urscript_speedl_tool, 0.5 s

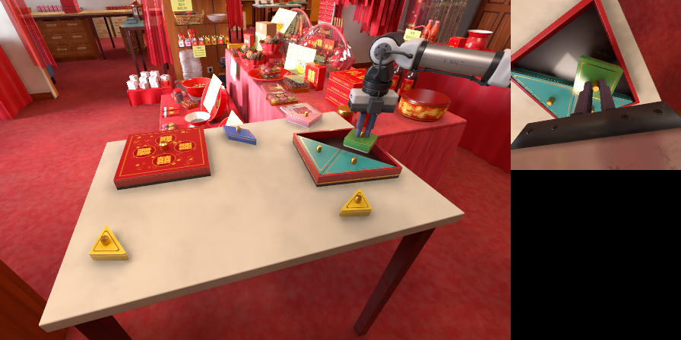R 310 357 644, 0 100 0, 99 0 -12, 14. Base. Camera 441, -1 61 79, 100 1 0

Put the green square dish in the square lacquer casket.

speedl(in_tool([-0.002, 0.001, 0.028, 0.00, 0.00, -0.02]), a=5)
rq_move(254)
set_base([0.000, 0.000, 0.000])
